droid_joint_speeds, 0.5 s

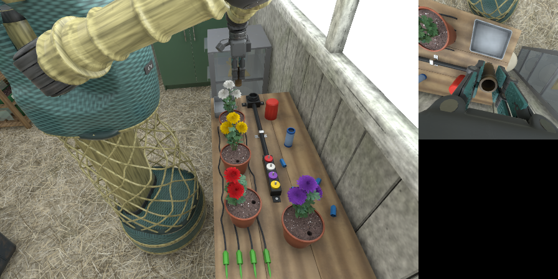R joints 111 4 71 116 102 65 -87, 474 214 176, 1 1 -100, -23 97 1, 26. Torso joints 693. Camera 610 -649 657, -23 67 -70, 97 24 -9

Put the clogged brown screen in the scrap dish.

[-0.06, -0.04, -0.14, 0.23, -0.25, -0.15, 0.28, 0.81, 0.001]
